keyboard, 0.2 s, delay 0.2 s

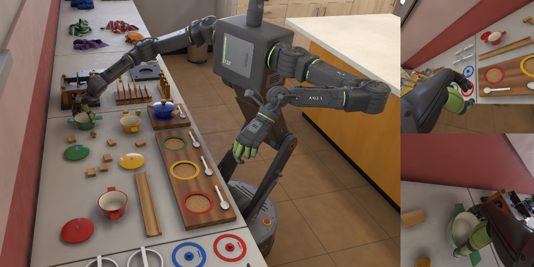R -501 890 1402, 1 100 0, -88 1 48, 91, tips 15 -9 124, 21 97 126, 4 98 125, -13 96 122, -27 91 109. L 175 707 915, 0 100 0, 75 0 66, 23, tips 15 -28 124, 24 -66 126, 6 -65 125, -10 -40 66, -21 -39 59. Base. Camera 936, 2 56 83, 100 -4 0

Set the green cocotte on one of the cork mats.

R> a1 r13 x15 L> x1
